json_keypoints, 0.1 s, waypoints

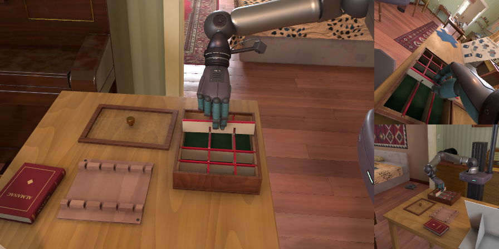R 457 -99 73, -1 10 -99, -11 99 10, 0, tips 15 41 125, 24 55 125, 6 55 125, -10 42 56, -22 42 51. Camera 392 621 589, 16 -79 -59, -98 -21 1
{"arm": {"points": [458.5, -111.1, 192.8, 458.0, -108.7, 72.5, 455.8, -88.9, 74.5], "thumb": [14.7, 40.8, 124.5], "index": [23.6, 54.7, 125.3], "middle": [6.1, 55.0, 125.1], "ring": [-9.8, 42.0, 56.2], "little": [-21.8, 41.7, 50.7]}}

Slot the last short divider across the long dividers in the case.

{"arm": {"points": [458.9, -111.7, 185.9, 457.5, -109.0, 65.5, 455.1, -89.3, 67.7], "thumb": [15.9, 55.7, 119.2], "index": [21.8, 47.0, 122.4], "middle": [5.4, 48.1, 121.8], "ring": [-9.9, 41.8, 56.5], "little": [-21.1, 40.9, 51.3]}}
